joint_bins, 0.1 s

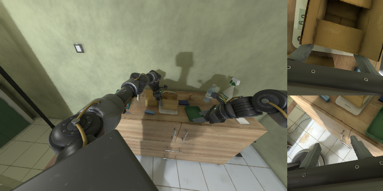R joints 87 -5 -75 57 -69 8 -120, 588 154 1011, -2 61 -79, 100 3 0, 72. L joints 83 38 -106 27 -59 34 -140, 678 501 856, 28 -31 -91, -76 -65 -1, 97. Torso joints 727. Camera 106 68 1438, 51 62 -59, 77 -63 0

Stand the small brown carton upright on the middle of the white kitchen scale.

128 128 128 128 128 128 128 168 127 127 126 126 130 130 129 213 128
